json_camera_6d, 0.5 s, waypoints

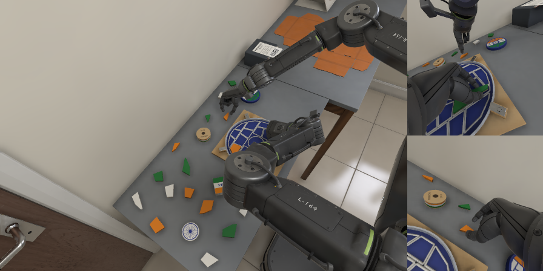R 95 -100 916, -9 77 63, -86 -38 35, 13, tips 12 21 104, 13 57 105, 5 37 62, -8 34 56, -18 33 50. L 272 -12 844, 27 26 93, 85 39 -35, 3, tips 12 -28 105, 13 -51 105, 5 -37 61, -8 -34 54, -18 -33 49. Base. Camera 757, -9 -55 -83
{"right": {"position": [0.095, -0.100, 0.916], "rotation": [-0.510, 0.510, -0.692, -0.855, -0.383, 0.348], "gripper": 0.013, "thumb": [0.012, 0.021, 0.104], "index": [0.013, 0.057, 0.105], "middle": [0.005, 0.037, 0.062], "ring": [-0.008, 0.034, 0.056], "little": [-0.018, 0.033, 0.050]}, "left": {"position": [0.272, -0.012, 0.844], "rotation": [0.459, -0.881, 0.119, 0.848, 0.394, -0.354], "gripper": 0.003, "thumb": [0.012, -0.028, 0.105], "index": [0.013, -0.051, 0.105], "middle": [0.005, -0.037, 0.061], "ring": [-0.008, -0.034, 0.054], "little": [-0.018, -0.033, 0.049]}, "base": [0.000, 0.000, 0.000]}

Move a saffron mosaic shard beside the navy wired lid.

{"right": {"position": [0.097, -0.085, 0.937], "rotation": [-0.510, 0.510, -0.692, -0.856, -0.383, 0.348], "gripper": 0.013, "thumb": [0.012, 0.021, 0.104], "index": [0.012, 0.056, 0.105], "middle": [0.005, 0.037, 0.062], "ring": [-0.008, 0.034, 0.056], "little": [-0.018, 0.032, 0.050]}, "left": {"position": [0.270, -0.008, 0.852], "rotation": [0.431, -0.893, 0.132, 0.866, 0.367, -0.340], "gripper": 0.000, "thumb": [0.012, -0.030, 0.104], "index": [0.013, -0.049, 0.105], "middle": [0.005, -0.037, 0.060], "ring": [-0.008, -0.034, 0.055], "little": [-0.017, -0.033, 0.049]}, "base": [0.000, 0.000, 0.000]}
